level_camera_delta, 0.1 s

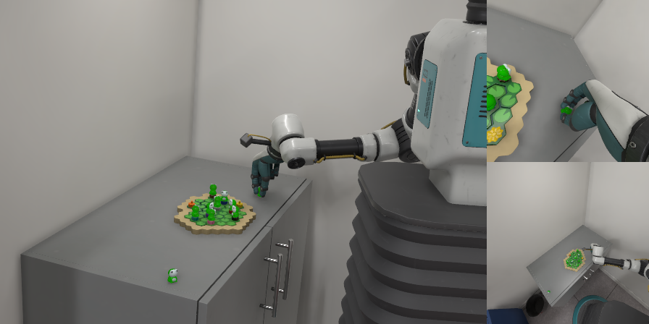R 90 584 1577, 0 100 0, -33 0 95, 9, tips 15 35 124, 24 56 126, 6 61 125, -10 40 63, -21 39 57. Base. Camera 607, 2 31 95, 100 -7 0

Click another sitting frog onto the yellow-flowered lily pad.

R481477467500506500491t501510497i499494498m500493498r500500498l501500498 B500500500
